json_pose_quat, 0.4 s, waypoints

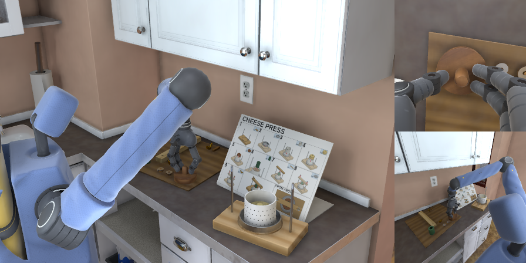R 587 86 975, 0 0 -100, -54 84 0, 36, tips 0 -30 177, 15 29 178, -15 29 178. Base. Camera 30 -1475 1826, 34 86 -39, 93 -38 -3
{"arm": {"position": [0.587, 0.086, 0.975], "rotation": [0.000, -0.282, 0.959, 0.002], "gripper": 0.036, "thumb": [0.000, -0.030, 0.177], "index": [0.015, 0.029, 0.178], "middle": [-0.015, 0.029, 0.178]}, "base": [0.000, 0.000, 0.000]}

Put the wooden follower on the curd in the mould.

{"arm": {"position": [0.587, 0.086, 0.976], "gripper": 0.022, "thumb": [0.000, -0.022, 0.177], "index": [0.015, 0.022, 0.178], "middle": [-0.015, 0.020, 0.178]}, "base": [0.000, 0.000, -0.001]}
